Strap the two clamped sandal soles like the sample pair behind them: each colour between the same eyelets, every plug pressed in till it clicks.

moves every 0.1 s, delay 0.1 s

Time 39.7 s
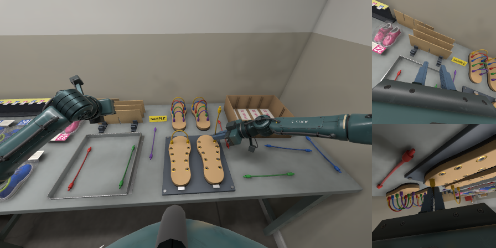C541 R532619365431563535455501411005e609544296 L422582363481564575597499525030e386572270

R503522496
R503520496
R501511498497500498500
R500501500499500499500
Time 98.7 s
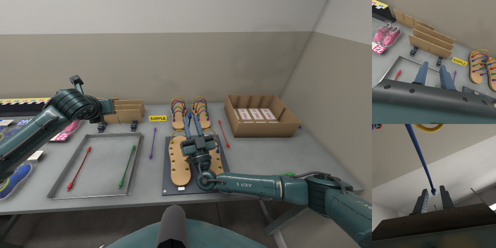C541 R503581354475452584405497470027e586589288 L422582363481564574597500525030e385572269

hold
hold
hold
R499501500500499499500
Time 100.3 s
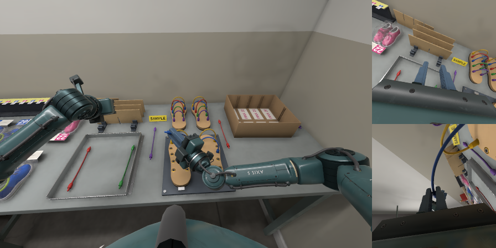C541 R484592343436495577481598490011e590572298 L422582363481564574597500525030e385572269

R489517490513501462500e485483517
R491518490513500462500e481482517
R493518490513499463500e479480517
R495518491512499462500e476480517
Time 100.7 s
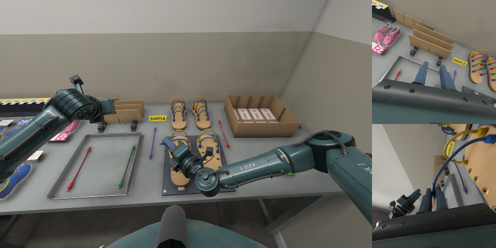C541 R481599339438514578531595508011e585566304 L422582363481564574597500525030e385572269

R497519491511499462500e473480516
R500519491510498462500e471480514
R503518492508499461500e469480513
R506517494507500461500e466481511
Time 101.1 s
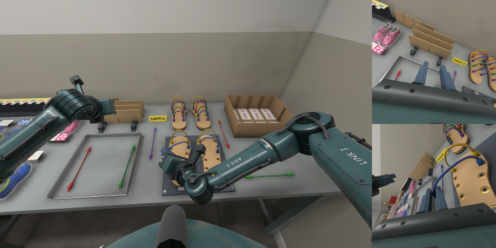C541 R480608335453536581581554523011e570555312 L422582363481564574597500525030e385572269

R507515495505500464500
R509512496504501467500
R508509496502502474500
R506506498501502482500
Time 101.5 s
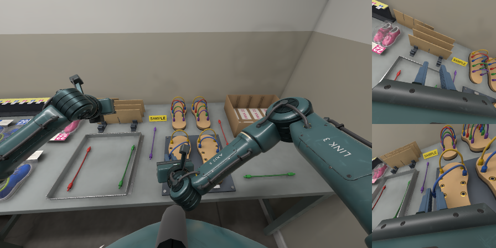C541 R484614333475549584597508525012e557550314 L422582363481564574597500525030e385571269

R503503499501502491500
hold
hold
hold
hold
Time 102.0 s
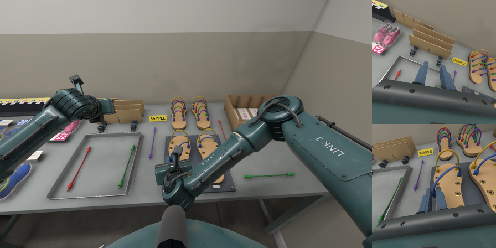C541 R485615333480550584597500523012e555550314 L422582363481564574597500525030e385571269

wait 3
R500500512
R500501524
R500503528
R500504526
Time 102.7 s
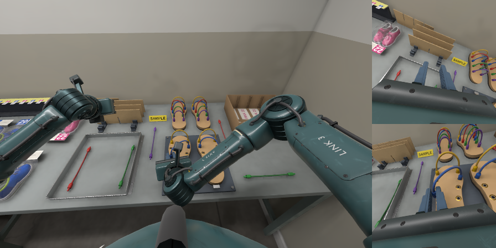C541 R485615339480550584597500523012e557549314 L422582363481564574597500525030e385571269

R499505518
R499507509
R499508503
R500507501
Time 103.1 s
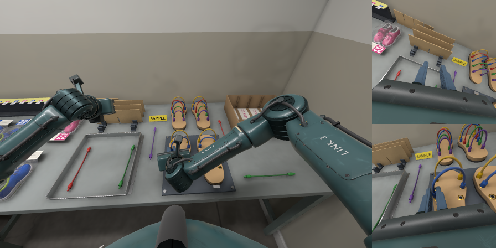C541 R485618346480550584597500523012e557550314 L422582363481564574597500525030e385571269

R501509500e497501500
R501510499e496504499
R501508499
hold
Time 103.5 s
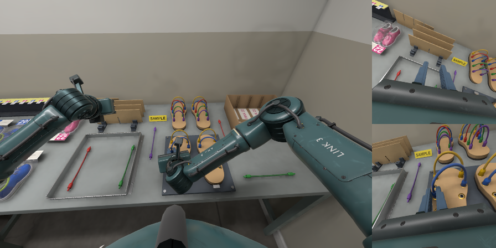C541 R485621346480549585597500523011e556551314 L422582363481564575597500525030e385572269

R501506499
hold
hold
R500503500
R500501500498500499510
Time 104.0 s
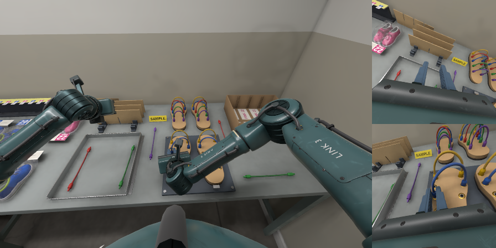C541 R485621346480549585597500523011e556551314 L422582363481564574597500525030e385572269

R500501500498500500507
R500500500499500500500
hold
R500498500
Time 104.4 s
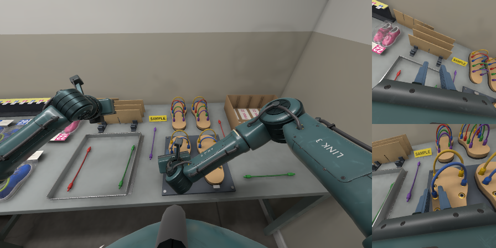C541 R485621346480550584597500523021e556551314 L422582363481564574597500525030e385572269

R500493500
R500487499
R500488498
R500493498
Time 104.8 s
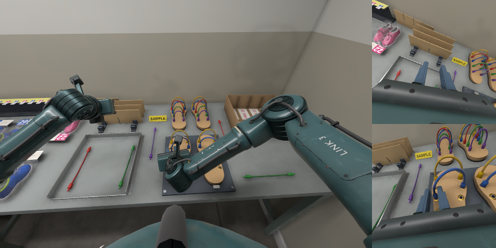C541 R484617346480550584597500523018e556549314 L422582363481564574597500525030e385572269

hold
R499499500
R500500500500500500482
R500500500
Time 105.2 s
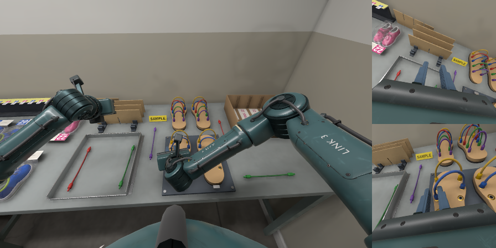C541 R484616345480550584597500523018e557548314 L422582363481564574597500525030e385572269

hold
hold
hold
hold
R500502500
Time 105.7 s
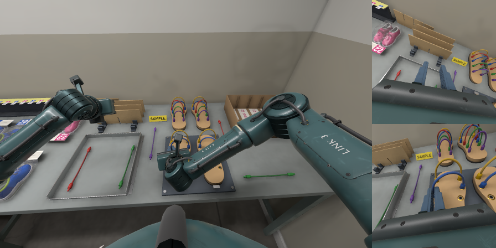C541 R484616346480550584597500523005e557548314 L422582363481564574597500525030e385572269

R500510500499500500500
R501519500498500499500
R502522500497500499500
R502520500496500499500
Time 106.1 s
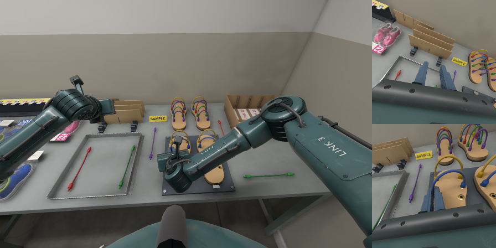C541 R484618347480549585597501523005e556550315 L422582363481564575597500525030e385572269

R503520498
hold
R503520497
R503518497
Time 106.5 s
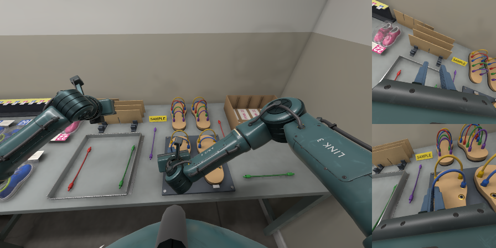C541 R484618346480548585597501523005e556551315 L422582363481564575597500525030e385572269

R501509498496499498500
R500500500497499499500
R499500503499500500500 L500501502
hold
